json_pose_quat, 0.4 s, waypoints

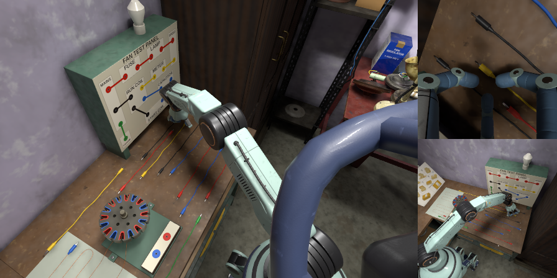R 571 -415 41, 4 -35 -94, -9 93 -35, 27, tips 0 -22 133, 18 11 133, -19 11 133. Base. Camera 140 236 852, 26 -58 -77, -88 -46 5
{"arm": {"position": [0.571, -0.415, 0.041], "rotation": [0.010, -0.047, 0.983, -0.178], "gripper": 0.027, "thumb": [0.000, -0.022, 0.133], "index": [0.018, 0.011, 0.133], "middle": [-0.019, 0.011, 0.133]}, "base": [0.000, 0.000, 0.000]}

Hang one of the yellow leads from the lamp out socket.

{"arm": {"position": [0.571, -0.433, 0.003], "rotation": [0.003, -0.016, 0.984, -0.177], "thumb": [0.000, -0.021, 0.133], "index": [0.019, 0.011, 0.132], "middle": [-0.019, 0.011, 0.132]}}
